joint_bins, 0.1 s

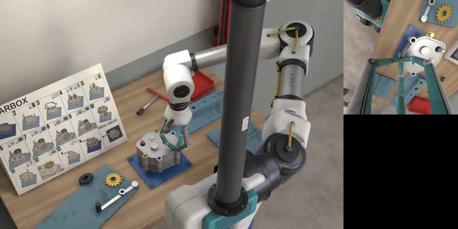R joints 111 50 -111 121 -84 78 -111, 395 -146 121, 0 0 -100, 100 -1 0, 6, tips 0 -9 200, 8 6 199, -8 5 200. Torso joints 323. Base. Camera -408 406 1342, 56 -37 -74, -54 -84 1

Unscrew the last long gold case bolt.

126 129 130 128 127 129 83 0 128 128 128 128 128 128 128 128 128 128 128 128 128
